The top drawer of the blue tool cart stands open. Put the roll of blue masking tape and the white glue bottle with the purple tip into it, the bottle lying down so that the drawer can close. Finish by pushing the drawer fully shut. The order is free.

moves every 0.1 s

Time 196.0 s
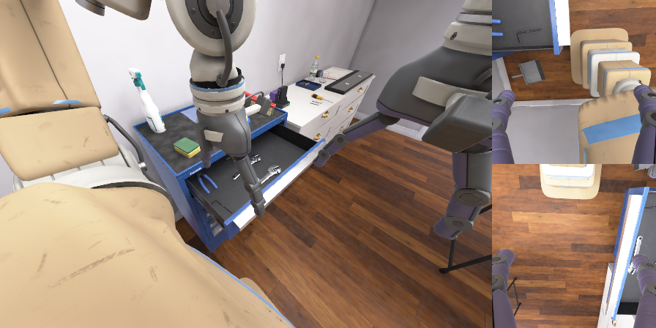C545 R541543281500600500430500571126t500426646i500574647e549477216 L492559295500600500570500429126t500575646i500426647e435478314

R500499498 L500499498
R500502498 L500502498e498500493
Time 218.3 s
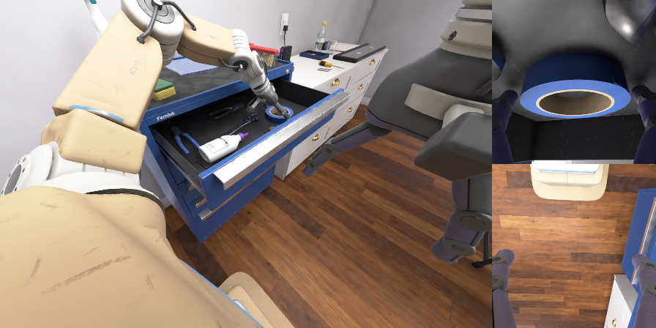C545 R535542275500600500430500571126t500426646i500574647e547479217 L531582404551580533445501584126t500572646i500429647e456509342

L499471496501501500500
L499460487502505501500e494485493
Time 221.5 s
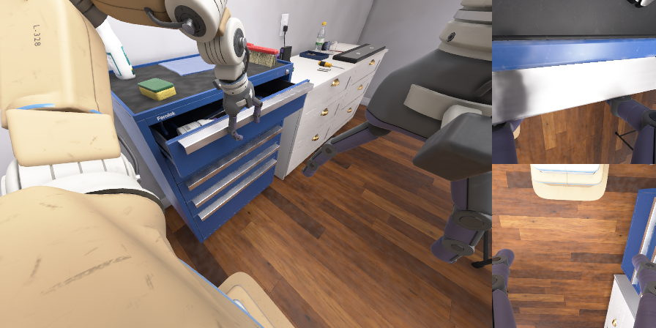C545 R535542275500600500430500571126t500426646i500574647e547480218 L499568357519593533565463566059t500538646i500463647e434494331

L469498532510498509500t500502500e495495494
L470497530510499508500e496494493
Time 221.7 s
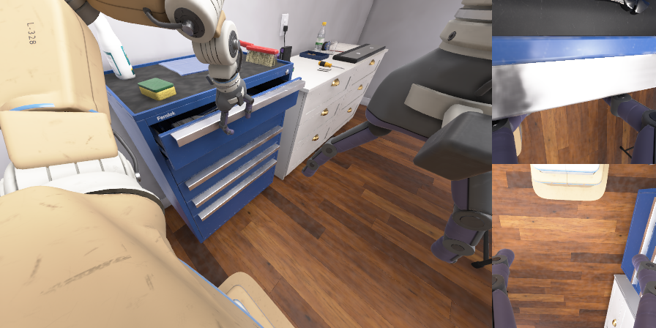C545 R535542275500600500430500571126t500426646i500574647e547479218 L492568364512591539568463564059t500538646i500463647e432493329

L474497526508499507500t500503500e496494494
L481498519e496498497
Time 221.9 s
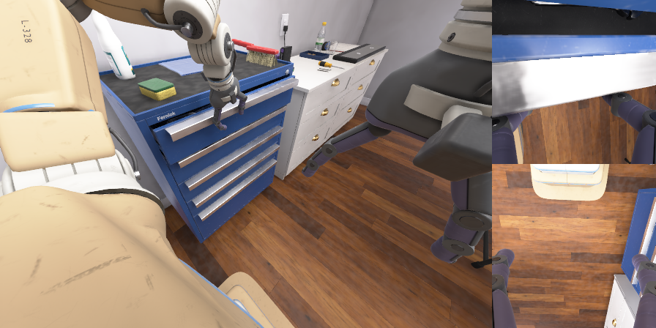C545 R535542275500600500430500571126t500426646i500574647e547480218 L488568368509590543569463562059t500538646i500463647e431492328

L486498514502499502500e494503500
L488498511
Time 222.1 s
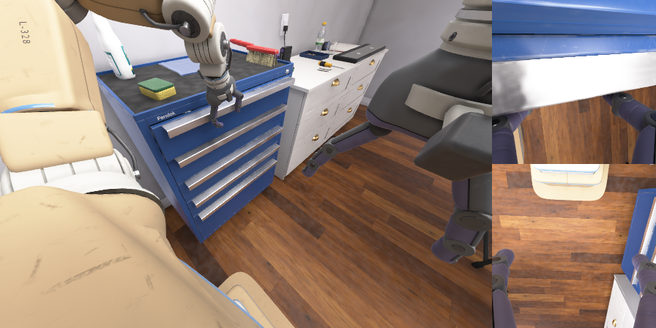C545 R535542275500600500430500571126t500426646i500574647e548479218 L484568372507590544569464562060t500539646i500463647e429492328

L490498509501499500500
L495498504t500500501
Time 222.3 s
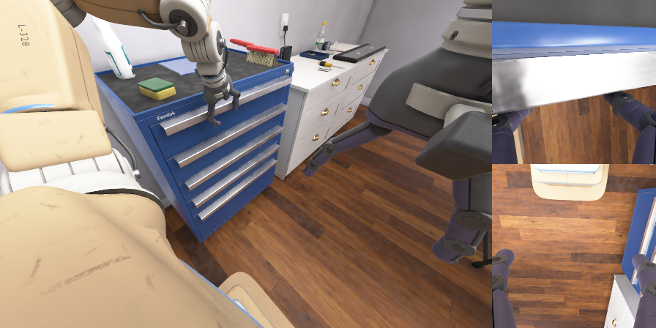C545 R535542275500600500430500571126t500426646i500574647e548479217 L482568374508589544569463562061t500540646i500463647e427494328

Lt500499500
Lt500499500
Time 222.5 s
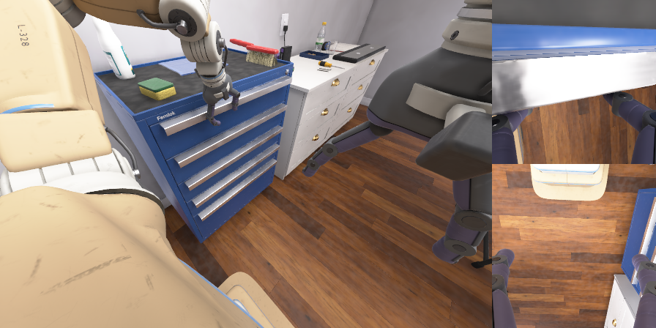C545 R535542275500600500430500571126t500426646i500574647e548479218 L482568374508589544569463562061t500540646i500463647e427494328

Lt500499500
L501498497t500499500
L508497489t500498500
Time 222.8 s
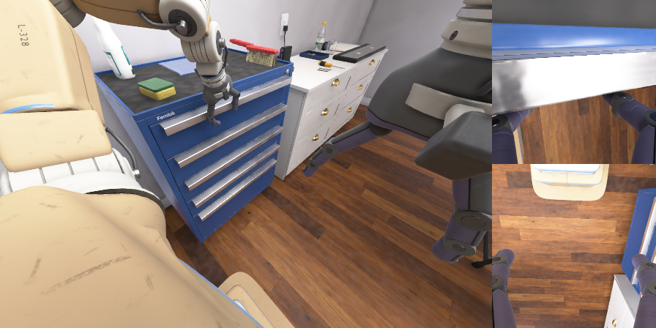C545 R535542275500600500430500571126t500426646i500574647e547479218 L482568374507589544569463562060t500540646i500463647e427494328

L517495481t500507500i500491500
L526490472t500517500i500482500
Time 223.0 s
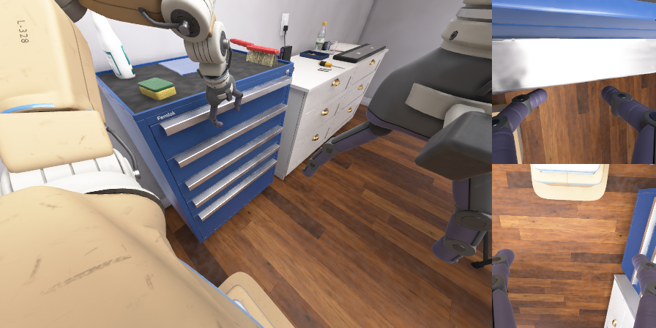C545 R535542275500600500430500571126t500426646i500574647e548479217 L486567370507589545569463562063t500540646i500461647e431491327

L530485467
L530483467
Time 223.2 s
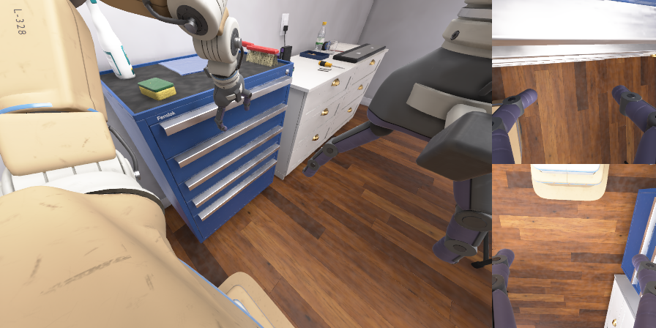C545 R535542275500600500430500571126t500426646i500574647e548479217 L492564364507589545569463562088t500553646i500448647e437486324

L526484471
L519487478e518492494
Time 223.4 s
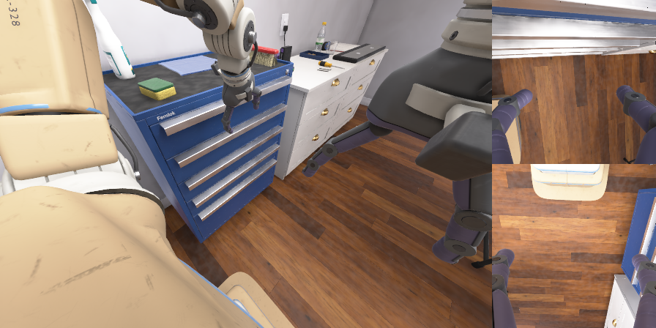C545 R535542275500600500430500571126t500426646i500574647e547479218 L498561357507589545569463562094t500555646i500445647e442482321

L512491486e511500502
L506495493e506503504
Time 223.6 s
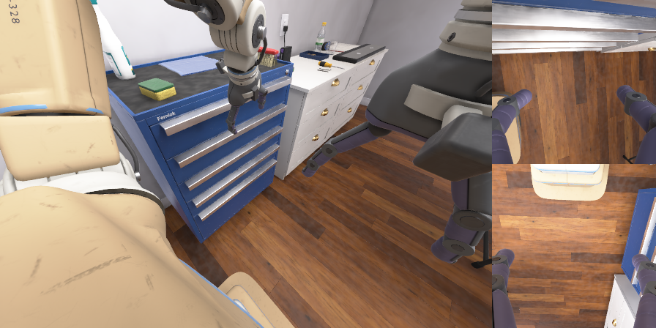C545 R535542275500600500430500571126t500426646i500574647e547480218 L501559355507589545569463562094t500556646i500445647e444482321

hold
hold
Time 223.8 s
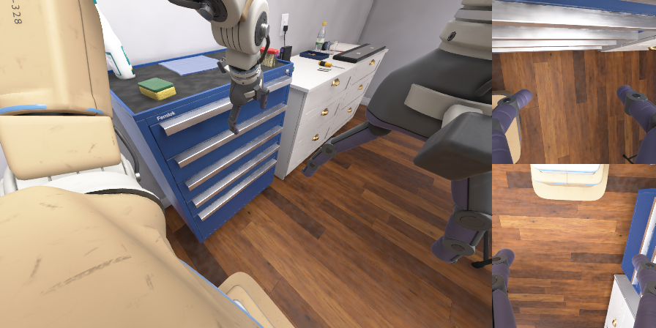C545 R535542275500600500430500571126t500426646i500574647e547479218 L502559354507589545569463563094t500556646i500445647e445482321

hold
hold
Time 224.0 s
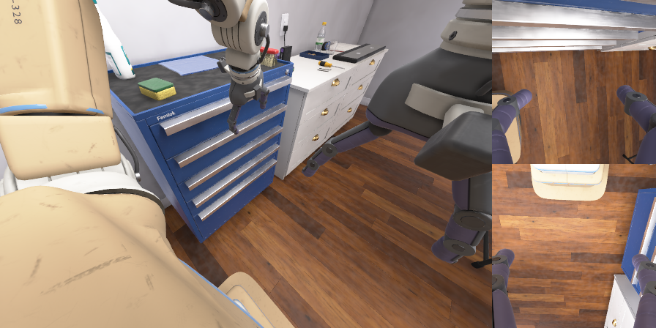C545 R535542275500600500430500571126t500426646i500574647e547479218 L502559354507589544569463563094t500556646i500445647e445483321

hold
hold
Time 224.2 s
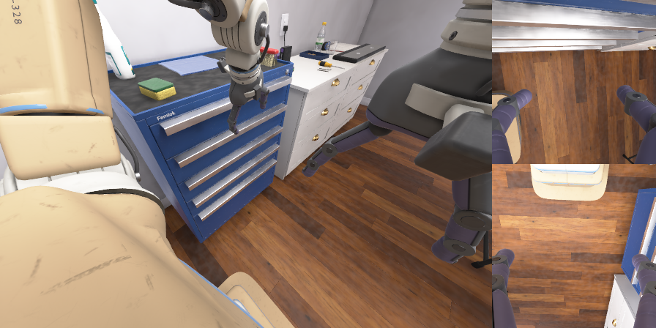C545 R535542275500600500430500571126t500426646i500574647e547479218 L502559354507589544569463562094t500556646i500445647e445483321

hold
hold
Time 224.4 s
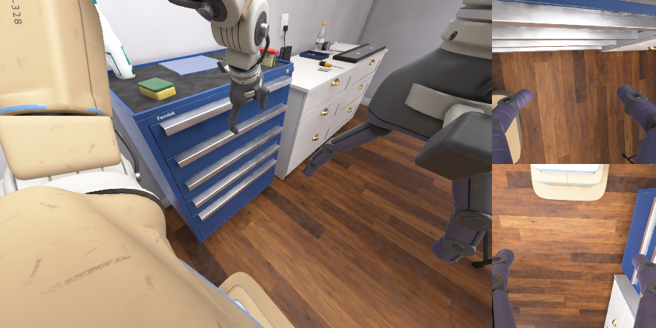C545 R535542275500600500430500571126t500426646i500574647e547479218 L502559354507589544569463562094t500556646i500445647e445483321

done
